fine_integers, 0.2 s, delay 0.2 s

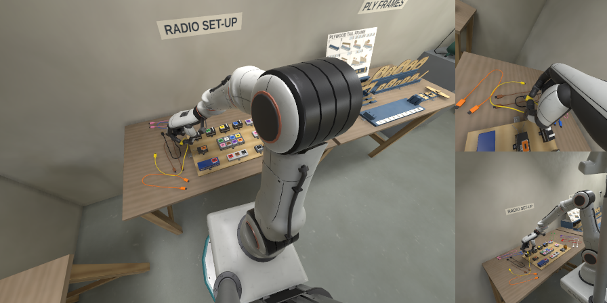R 521 238 139, -1 18 -98, 42 89 16, 0, tips 24 51 155, 26 81 157, 9 64 89, -14 61 79, -31 59 72. Base. Camera 12 139 714, 57 -15 -81, -25 -97 0
52098,23842,13885,-6621,-30098,-2705,0,2443,5141,15503,2566,8069,15706,924,6436,8938,-1442,6052,7930,-3116,5932,7213,0,0,0

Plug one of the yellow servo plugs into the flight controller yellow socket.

52208,18619,9167,115,-30064,-386,19,2607,6033,15086,2688,7274,15298,926,6439,8930,-1500,6027,7948,-3046,5928,7201,0,-2,-1
